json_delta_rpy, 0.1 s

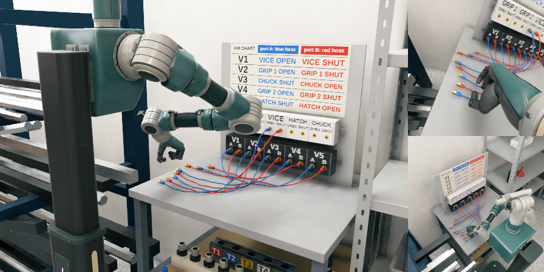R 372 81 99, 6 28 -96, 97 -23 0, 11, tips 17 29 106, 17 66 108, 6 43 74, -10 40 66, -22 39 59. Base. Camera -649 -842 562, 78 57 -26, 59 -80 0

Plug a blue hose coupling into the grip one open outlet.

{"arm": {"position": {"x": -1.1, "y": 4.5, "z": -12.7}, "grip": 0.12}}
